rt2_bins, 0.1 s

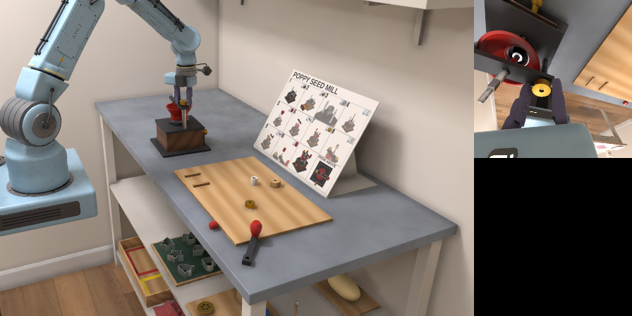R 544 168 181, 2 -1 -100, 57 -82 2, 33. Camera 16 -1249 644, 41 82 -40, 90 -44 2

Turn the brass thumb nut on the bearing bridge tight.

0 130 130 128 128 129 168 137
